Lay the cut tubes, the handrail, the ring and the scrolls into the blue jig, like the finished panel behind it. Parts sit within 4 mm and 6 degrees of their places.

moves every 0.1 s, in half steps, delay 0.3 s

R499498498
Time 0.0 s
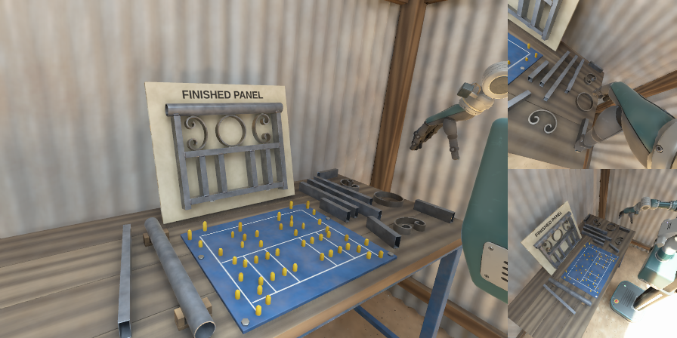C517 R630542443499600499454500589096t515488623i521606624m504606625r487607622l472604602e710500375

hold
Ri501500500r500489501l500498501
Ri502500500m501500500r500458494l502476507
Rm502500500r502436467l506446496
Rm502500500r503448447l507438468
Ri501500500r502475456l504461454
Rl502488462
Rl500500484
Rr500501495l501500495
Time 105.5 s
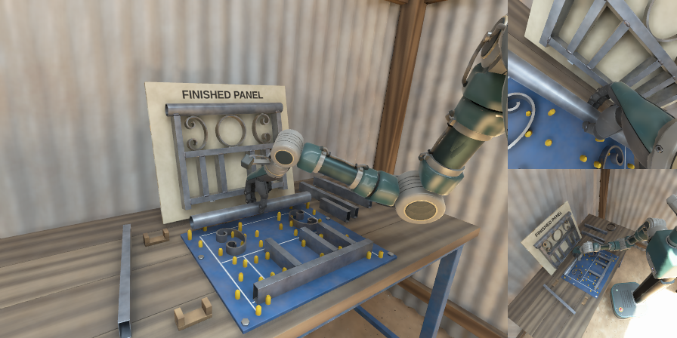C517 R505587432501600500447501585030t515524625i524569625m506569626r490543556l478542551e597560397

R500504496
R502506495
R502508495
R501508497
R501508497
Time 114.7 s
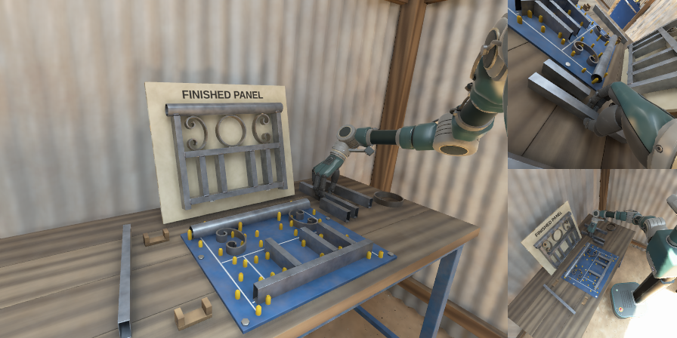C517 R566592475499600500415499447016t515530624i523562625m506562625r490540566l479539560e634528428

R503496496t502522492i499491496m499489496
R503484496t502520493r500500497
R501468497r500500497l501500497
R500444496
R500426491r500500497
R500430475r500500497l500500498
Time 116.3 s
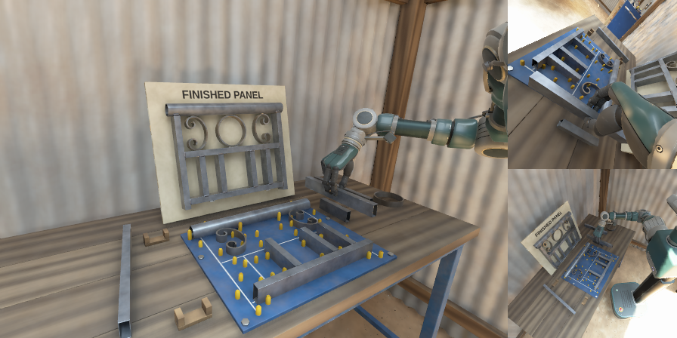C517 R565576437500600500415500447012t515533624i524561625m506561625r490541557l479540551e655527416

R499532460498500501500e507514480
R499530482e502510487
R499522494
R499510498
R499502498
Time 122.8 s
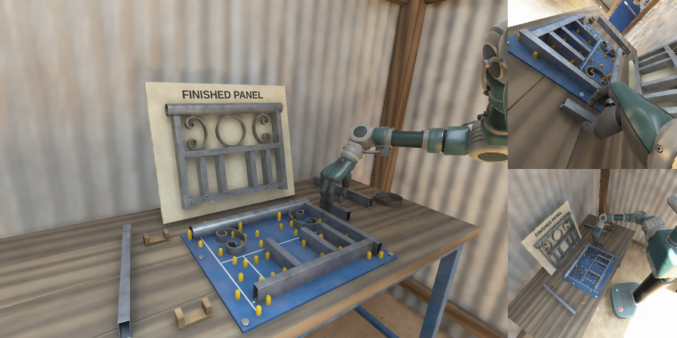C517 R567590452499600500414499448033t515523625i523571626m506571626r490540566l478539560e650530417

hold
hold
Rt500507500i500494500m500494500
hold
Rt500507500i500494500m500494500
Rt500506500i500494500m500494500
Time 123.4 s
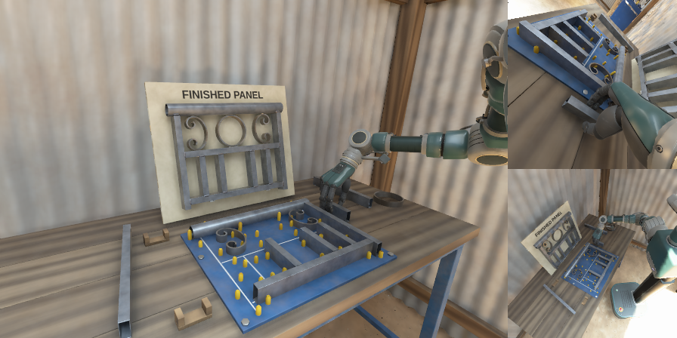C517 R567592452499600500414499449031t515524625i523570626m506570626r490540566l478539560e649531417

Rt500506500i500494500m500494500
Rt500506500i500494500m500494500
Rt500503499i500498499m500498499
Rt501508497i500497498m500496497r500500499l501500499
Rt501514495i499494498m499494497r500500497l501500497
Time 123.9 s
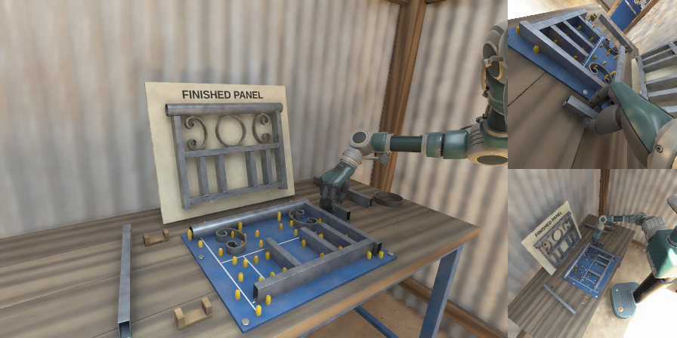C517 R567592452499600500414499449014t515532626i524561626m507561627r490540566l478539560e649531417

Rt502517495i499493498m499492497
R499492498r500500497l501500497
R499478498t502515495i499492497r500500497l501500497
R498456496r500500497
R497434490m500492496r500500497l500500498
R485434476r500500497l500500498
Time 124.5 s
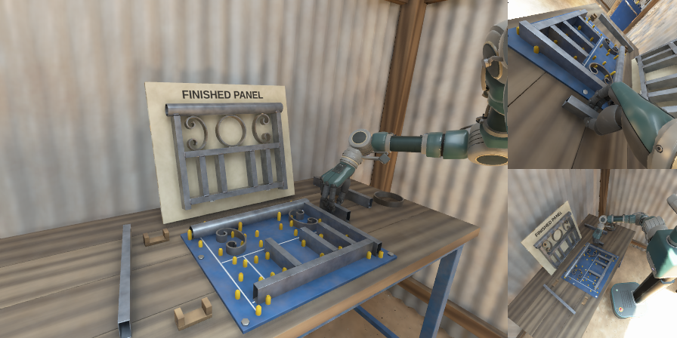C517 R567592452499600500414499449013t515533625i524561626m506561626r490540563l479539557e649530417

R468454458
R450476438i498493498m499493497r500501497l500501498
R434490422
R427496412e475508513
R427496408
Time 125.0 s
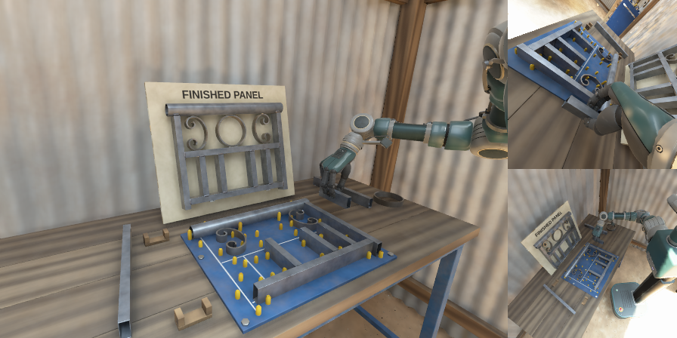C517 R563579446499600500414500448013t515533625i524560625m507560625r491540559l479539553e650527419

R427496408t501515495r499501499l500501499
R427496408
R427498408
R425498409r500502499l500501500
R426496411
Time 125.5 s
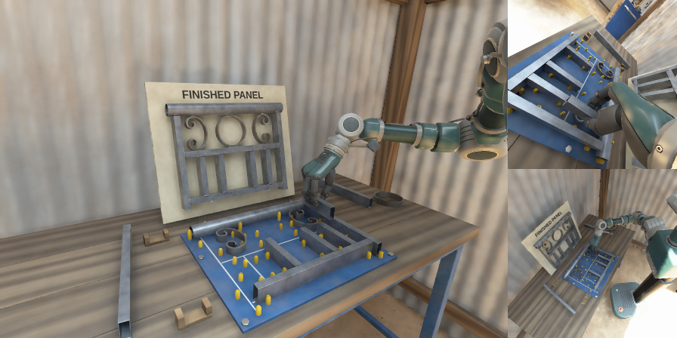C517 R545578426500600501414501448013t515533624i523561625m506560625r490541557l479540552e643530422

R428496410e423556476
R428496410
R427496408
R431498412
R434500417
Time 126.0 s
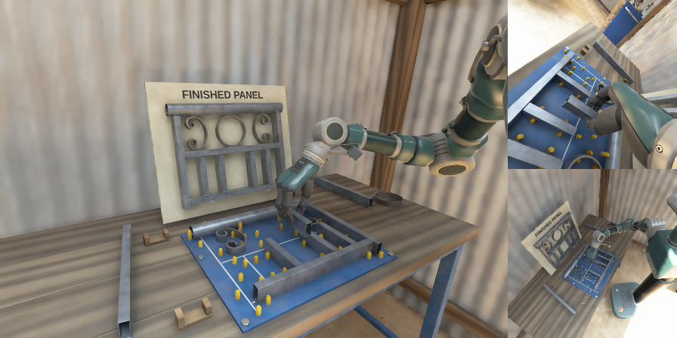C517 R523578400501600500414501448013t515533624i523561625m506560625r490543556l478542551e620545419

R446510431
R463524449
R482532471
R494528489
R501518497
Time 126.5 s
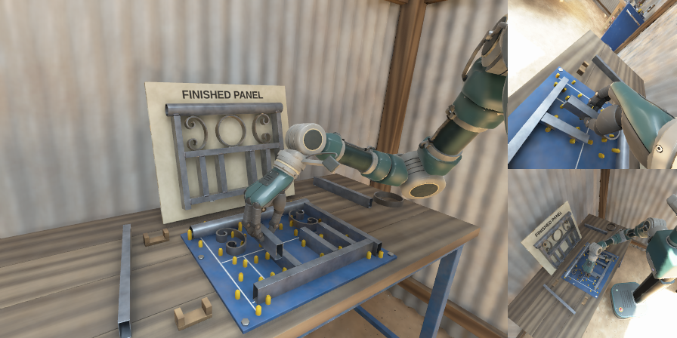C517 R506580379501600501415501448013t515533624i523561625m506560625r490543556l478542551e601554409

R502508499
hold
hold
R501498497
R503500496500498500500
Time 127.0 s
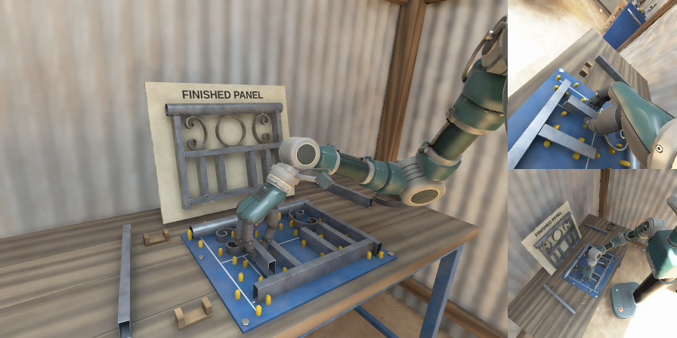C517 R505585377501600500415501448013t515533624i523561625m506560625r490543556l478542551e602555408

R505502493498496501500
R507504492498496501500t500515495
R507506492498496501500
R504508491
R503508494
R501508493
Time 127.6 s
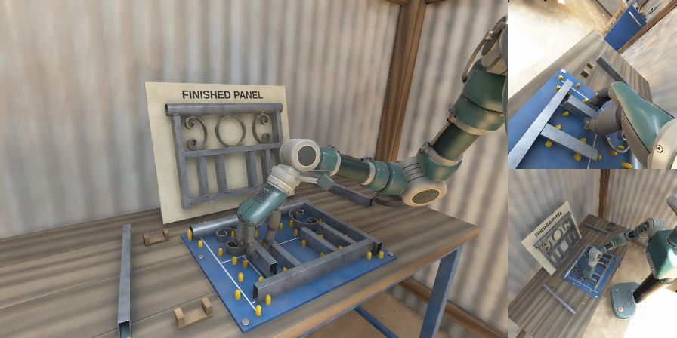C517 R506586376500600499416500446013t515533624i523561625m506560625r490543556l478542551e603555408

R498506492
R498504492
R500506496e502506492
R502508499
R502510499
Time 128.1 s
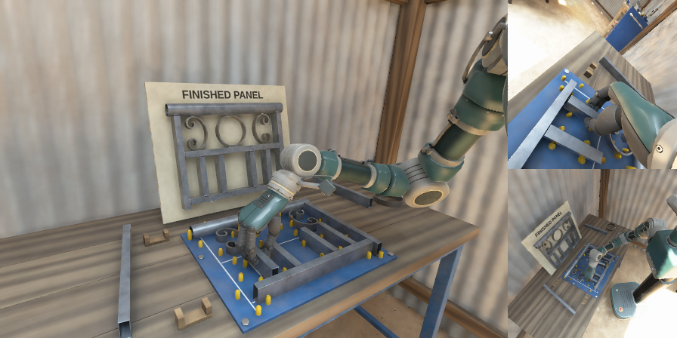C517 R506588375500600499416500445013t514533624i523561625m506561626r490543556l478542551e603555407

R502510499
R501508497
hold
hold
hold
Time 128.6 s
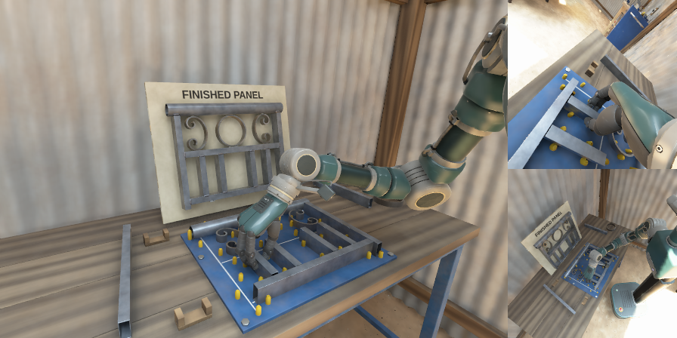C517 R506591375500600499416500445013t514533624i523561625m506561626r490543556l478542551e604556406

R501500497
hold
R503502496
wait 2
Rt501513496i499493498m500494498
Rt500505499i500497499m500498499
Rt500499500i500501500m500501500
Rt500499500m500501500
Rt500498500i500502500m500502500
Rt500498500i500502500m500502500
Rt500496500i500505500m500505500
Rt501494500i500506500m500506500r500499502l500500503
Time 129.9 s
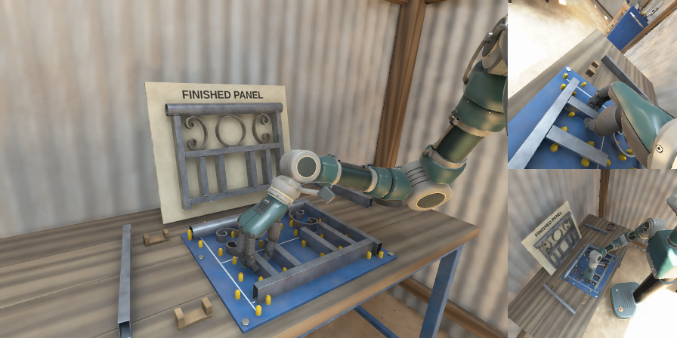C517 R506591374500600499416499445016t514531625i523562626m506562626r490543556l478542551e604556405

Rr500498506l500499504
Rr500498504l501498506
Rr500498506l501499503
Rr500499505
Rl500500502
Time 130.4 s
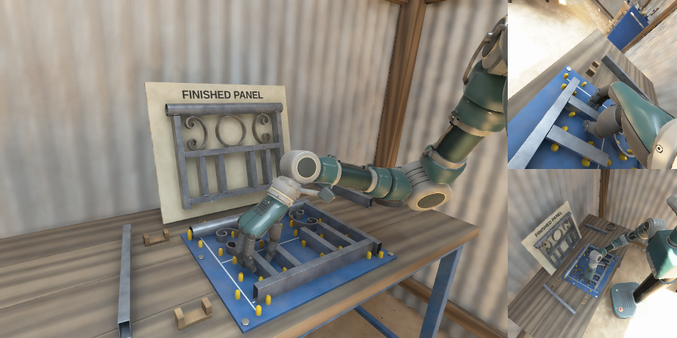C517 R506592374500600499416500445028t515525625i523568626m506569626r490542559l478541554e604556405

R501488497
R499474498r500500501
R486460499r500500501l500500501
R469452497500502500500t500499500i500501500m500501500
R440460494500504500500i500502500m500502500
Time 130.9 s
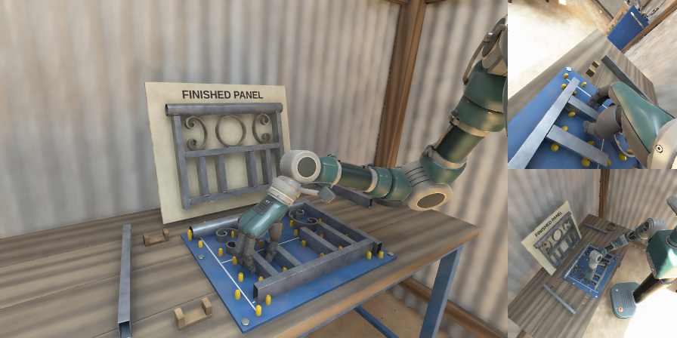C517 R506590374500600499416500445029t515524625i523569626m506569626r490540565l478540558e603556406

R415480494500506500500l501499501
R396494493500508500500
R388498495501510502500
R387498493501510502500
R387498493501508502500
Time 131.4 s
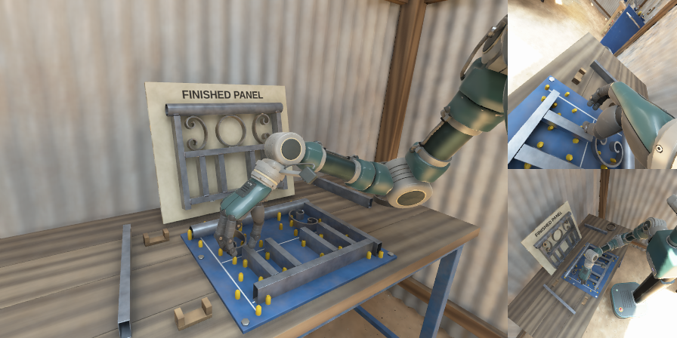C517 R494582374500600499415500447032t515524625i523570626m506571626r490540566l478540559e590555405

R386498492503508501500e401456477
R387498493503508501500e402446479
R388498495501508502500
R391498496501508502500
R409500495501508502500
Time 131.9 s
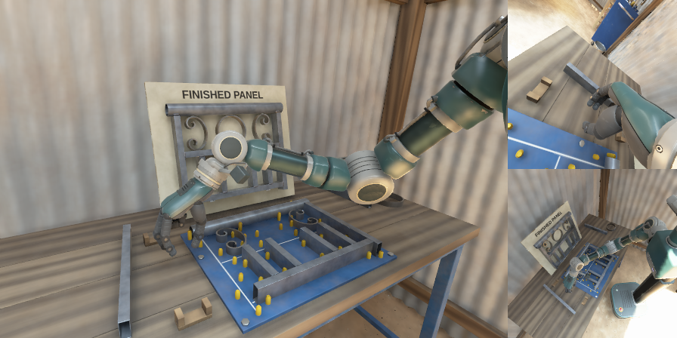C517 R460582373501600499411501455032t514524625i523571626m506571626r490540566l479539560e558545396

R434502495
R464508497
R487508500501502502500
R500508500501502502500
R502502499
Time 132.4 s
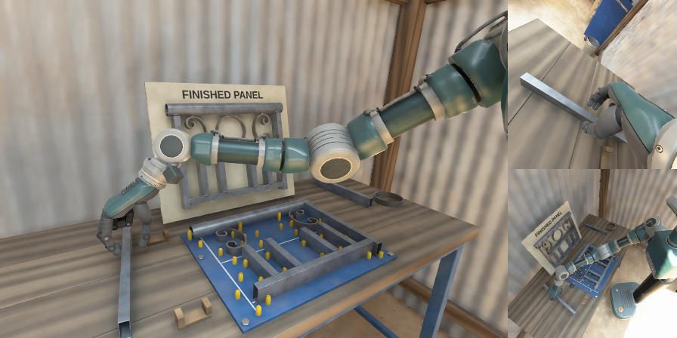C517 R437582372501600499408501460032t514524625i523571626m506571626r490540566l479539560e539531386

hold
hold
hold
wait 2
R504498498
hold
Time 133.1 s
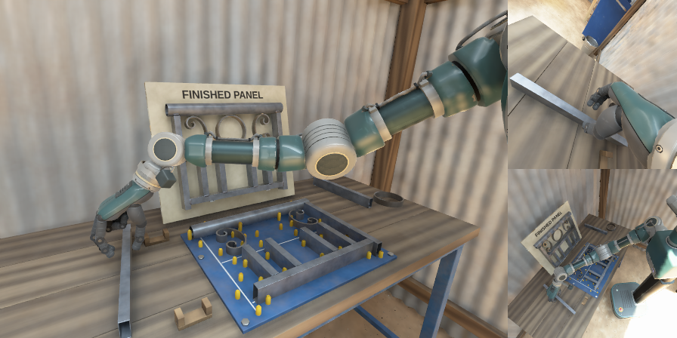C517 R436583372500600499408500461032t514524625i523571626m506571626r490540566l479539560e539531386

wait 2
R503510496
R503524494500498500500e494494497
R502536492e492490498
R503538496e490488499
R504530498e489492497
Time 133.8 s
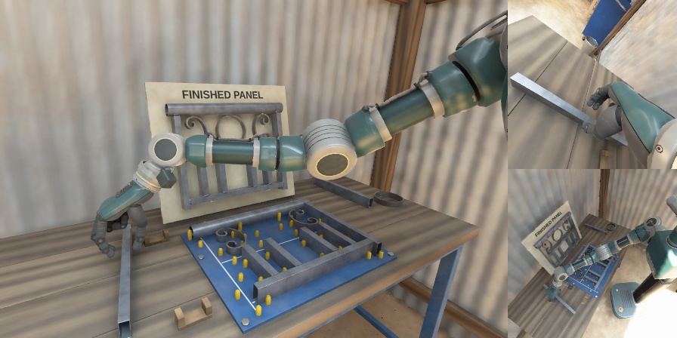C517 R436585372500600499408500461032t514524625i523571626m506571626r490540566l479539560e539531386

R502518499e493492495
R503508496e494494497
R503502496
hold
Rt501504500i500497500m500496500
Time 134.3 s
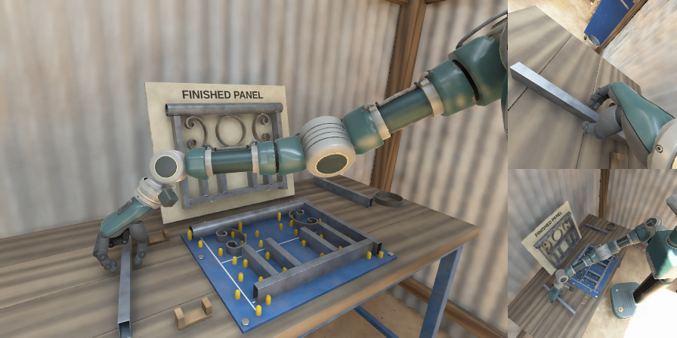C517 R436593372500600499408500460032t514524625i523571626m506571626r490540566l479539560e538530385

Rt501506500i500495500m500494500
Ri500495500
Rt500505500i500494500m500494500
Rt500504500i500494500m500494500
Rt500504500i500494500m500494500
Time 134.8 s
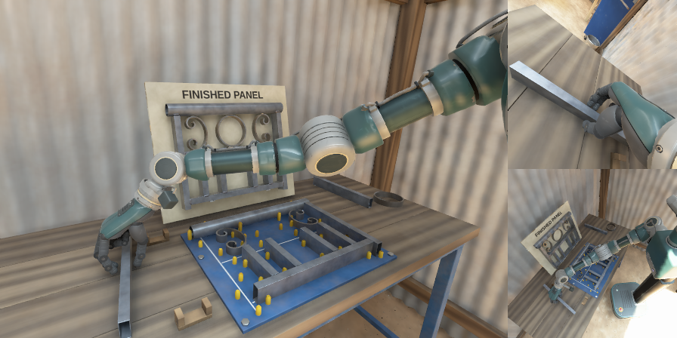C517 R436593372500600499408500460024t515528625i523567626m506567626r490540566l479539560e538530386

Rt499500500i500494500m500494500
Rt500501499i500498499m500498499
Rt501510497i499496498m500495497r500500499l500500499
Rt502520494i499493497m500493496r500500497l500500497
R504496498t502525491i498490496m499489495
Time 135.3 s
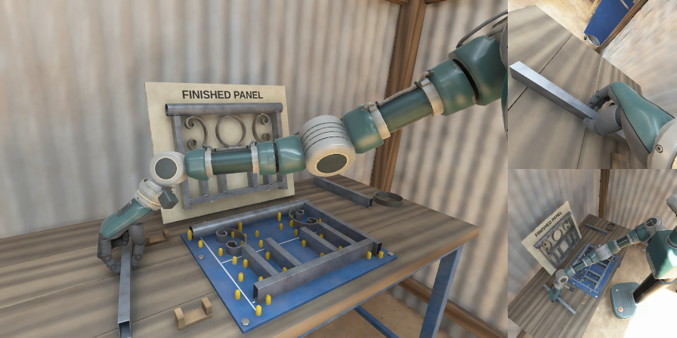C517 R436593372500600499408500460015t515530625i524560626m506560627r490540566l479539560e538530386

R504484498m499489495r500500497l501500497
R501468497i498489497r500500497l501501497
R501442497r500500497
R505424497500502500500t502522492i499488496r500500497l500500498
R518428504500508500500r500500497l500500498
R531446511500514500500
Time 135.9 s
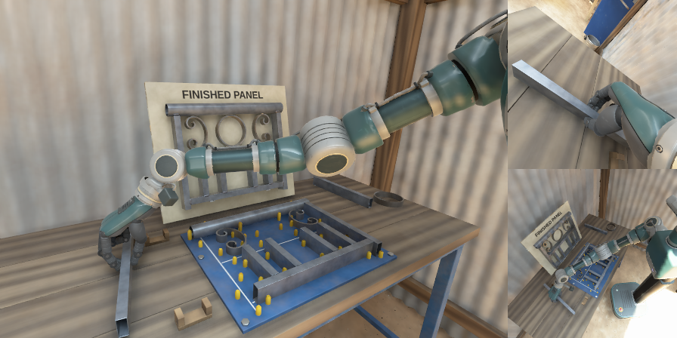C517 R436589372501600499408500460012t515533624i523560626m506560626r490540562l479540555e539530388

R549472519500522500500
R563488523500530500500i498489496r500501498l500501498
R572496527499536498500
R573494526498536501500
R573496526500536500500r499501499l500501499
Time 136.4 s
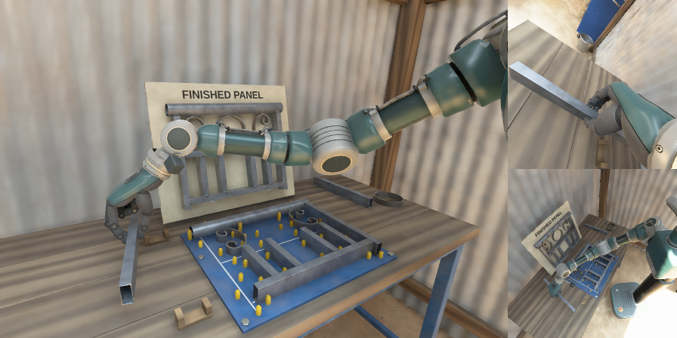C517 R444576375500600500404500472012t515533624i524560625m506560626r491540558l479540553e549536399

R573498526500536500500
R572496527500538500500
R573498529499538498500r500502499
R573496529501536497500e555518518
R574498528502536499500e554516516
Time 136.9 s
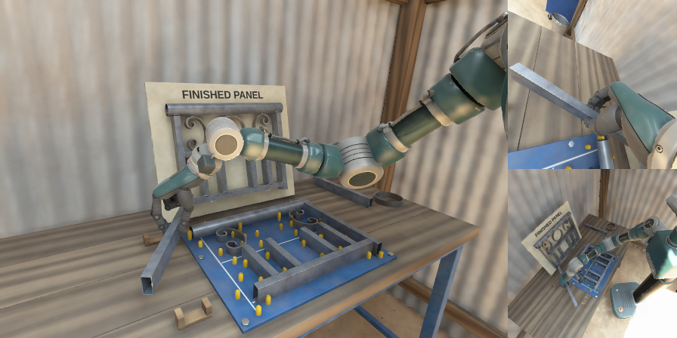C517 R461576382500600499400500502012t515533624i524560626m506560626r490541556l478541551e564544405

R573496529500536500500
R573498529499536498500
R573496529501536497500
R573498526502538499500
R574498528502538499500
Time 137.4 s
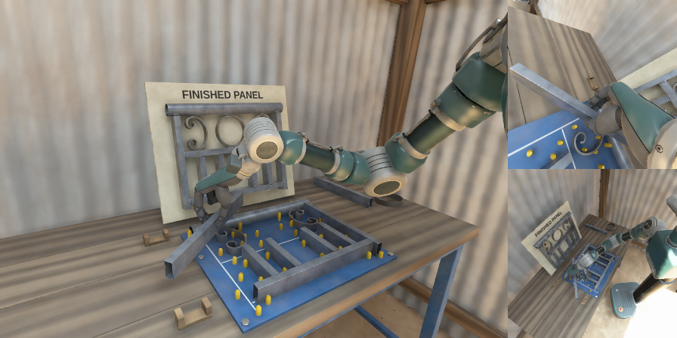C517 R481576390500600499407500536012t515533624i524560626m506560626r490543556l478542551e580550408

R573498529501536497500
R573498529501536497500
R572498527502536499500
R569500526502534499500e548500504
R561502524502530499500e541498505
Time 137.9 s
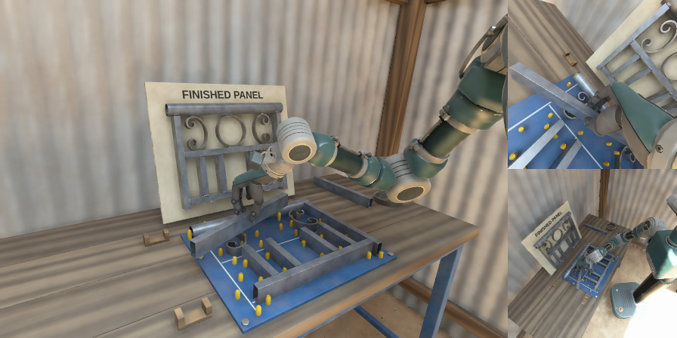C517 R503576399501600500426501567012t515533624i524560625m506560626r490543556l478542550e597554409

R544514517500522500500
R527524508500514500500
R513526502
R504518500501502497500
R501508497
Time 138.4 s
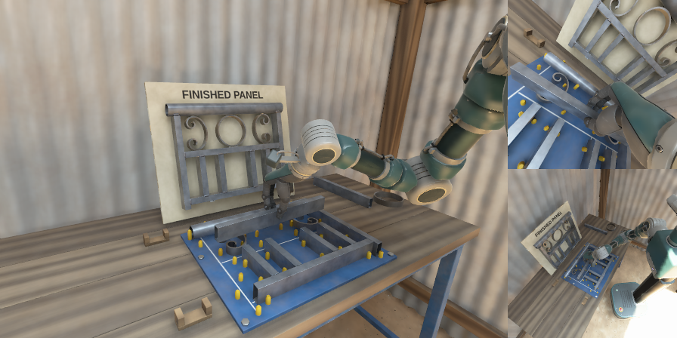C517 R518579405501600500446500584012t515533624i524560625m506560626r490543556l478542550e608555408

hold
R501498497
hold
hold
R504500495499500503500
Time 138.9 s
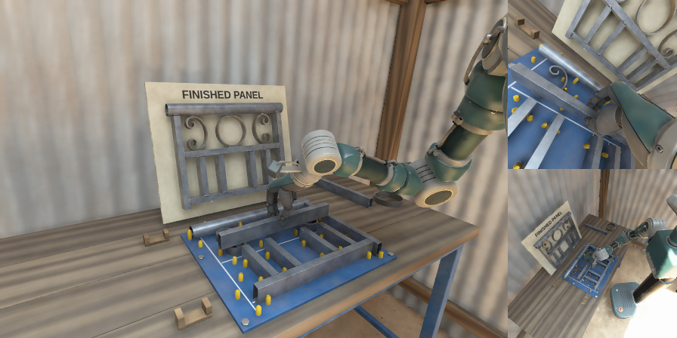C517 R519582406502600500448501585012t515533624i524560625m506560626r490543556l478542550e609555407

R508502493499498503500
R510504492499498503500
R507504492499498503500
R507504492499500503500
R509502491
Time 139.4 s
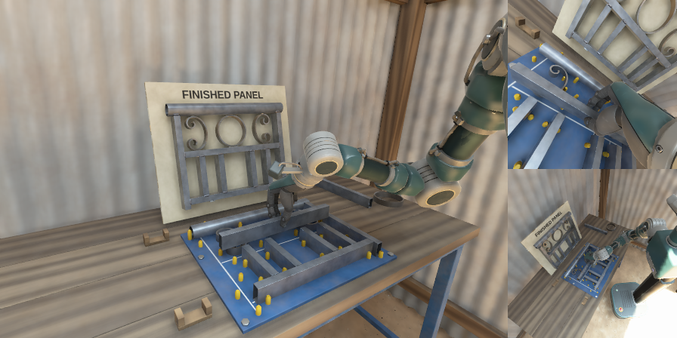C517 R520583405501600500447501585012t515533624i524560625m506560626r490543556l478542550e611555407

R510502492
R506504494
R504508498
R502510499
R502508499
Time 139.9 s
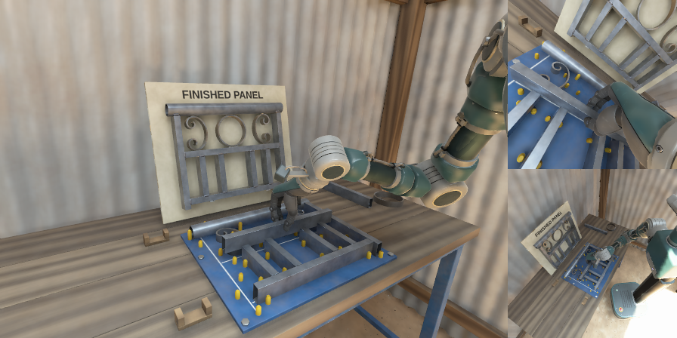C517 R522585404499600499447500585012t515533624i524560626m506560626r490543556l478542550e613555406

R501508497
R501508497
R501508497
R501510497
R501510497
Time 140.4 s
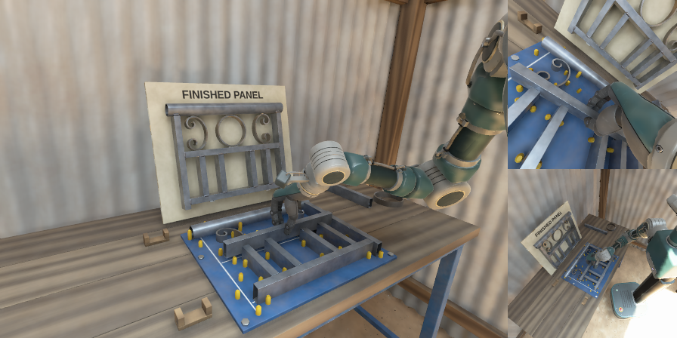C517 R522588404500600499447500585012t515533624i524560625m506560626r490543556l478542550e614555406

R501508497
R501506497
hold
hold
R501500497t503518494i498490496m500491496
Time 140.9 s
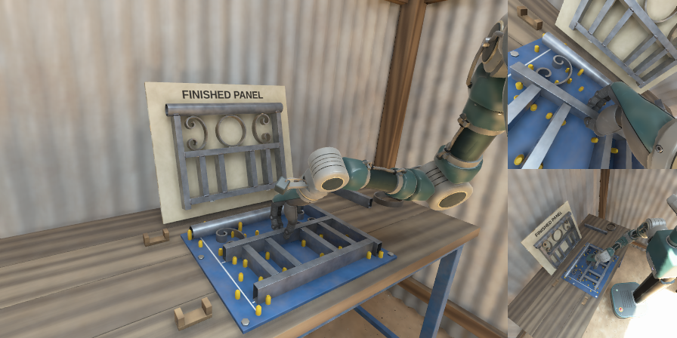C517 R522591404499600499447500585012t515533624i524560626m506560626r490543556l478542550e615556405

Rt501507498i499496499m500496499
Rt500499500i500501500m500501500
Rt500499500i500501500
Rt500499500i500502500m500502500
Rt500498500i500502500m500502500
Rt500495500i500505500m500506500r500499501l500500501
Rt500493500i500507500m500507500r500498504l500499503
Rt500495500l501497504
Rr500499507l500499504
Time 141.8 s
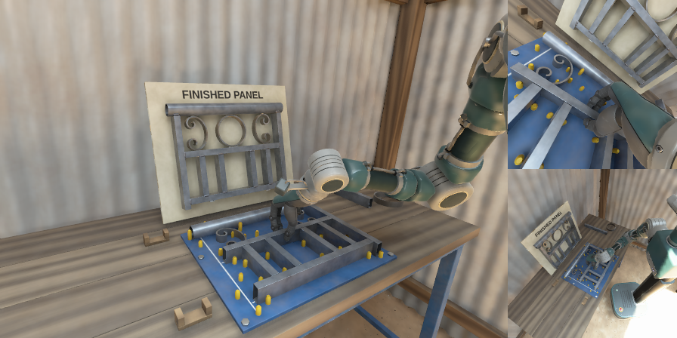C517 R522592404499600499447500585018t515530624i523563626m506563626r490543556l478542551e615556405

Rr500499505l500499503
Rr500500504l500500502
R502498499m500500499r500500502
R502488499r500500502l501500502
R502474499
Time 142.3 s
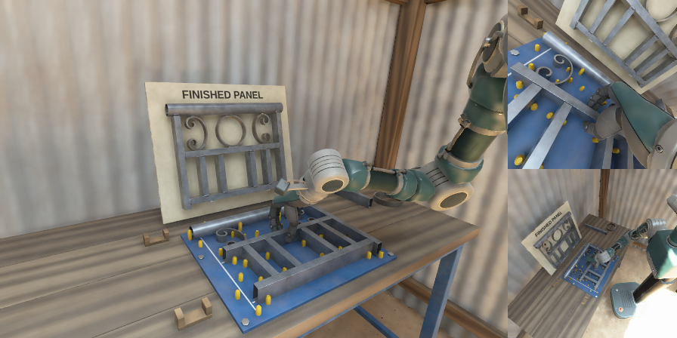C517 R522592404499600499447501585030t515524624i523569626m506569626r490540563l478540556e615556405

R513458507e505486522
R527450517500498500500t500498500i500502500m500502500r500500501l500500502
R551462536500496500500t500493500i500508500m500508500
R571482550500496500500t500487500i500513500m500513500
R585496560500496500500t500483500i500516500m500517500
